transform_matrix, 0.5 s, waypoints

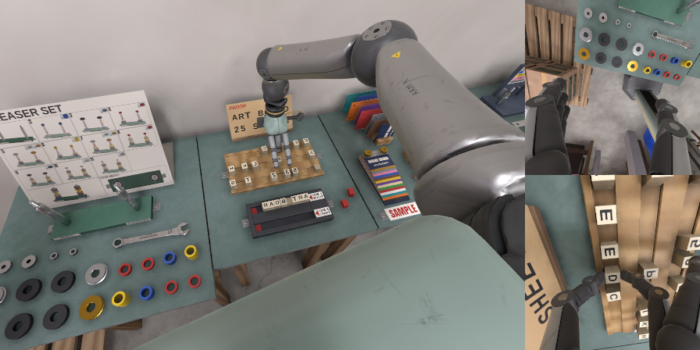R 622 -288 856, -8 0 -100, -98 16 8, 19, tips 0 -19 145, 23 102 129, 0 18 147, -23 103 129. L 347 444 1177, 0 0 -100, 0 -100 0, 126, tips 0 76 145, 23 -74 147, 0 -74 147, -23 -74 147. Base. Head -23 56. Camera 120 -27 1510, 51 -22 -83, -39 -92 0
right matrix: -0.158 -0.984 -0.083 0.622 -0.987 0.159 0.003 -0.288 0.010 0.082 -0.997 0.856; gripper: 0.019; thumb: 0.000 -0.019 0.145; index: 0.023 0.102 0.129; middle: 0.000 0.018 0.147; ring: -0.023 0.103 0.129
left matrix: 1.000 -0.002 -0.003 0.347 -0.002 -1.000 -0.002 0.444 -0.003 0.002 -1.000 1.177; gripper: 0.126; thumb: 0.000 0.076 0.145; index: 0.023 -0.074 0.147; middle: 0.000 -0.074 0.147; ring: -0.023 -0.074 0.147
base: 0.000 0.000 0.000
head: -0.402 0.978

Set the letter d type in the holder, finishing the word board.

right matrix: -0.158 -0.984 -0.083 0.621 -0.987 0.159 0.003 -0.288 0.010 0.082 -0.997 0.878; gripper: 0.002; thumb: 0.000 -0.009 0.141; index: 0.023 0.094 0.136; middle: 0.000 0.003 0.141; ring: -0.023 0.095 0.136
left matrix: 1.000 -0.002 -0.002 0.347 -0.002 -1.000 -0.002 0.444 -0.002 0.002 -1.000 1.177
head: -0.400 0.977
